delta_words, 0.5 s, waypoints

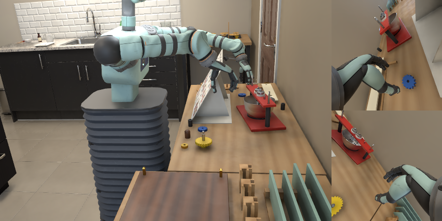R 180 352 1071, 0 100 0, 100 0 7, 46, tips 12 10 105, 20 68 106, 5 69 105. L 409 518 1690, 0 100 0, -43 0 90, 58, tips 13 -4 105, 20 -74 105, 6 -75 105. Base. Camera 605, -3 36 93, 100 7 0

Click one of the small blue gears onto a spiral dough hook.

R right 0 tipaway 0 open 1t500500500i500500500m500499500 L left 18 down 39 away 6 cw 3 open 1t500501500i500500500m500500500 B500500500
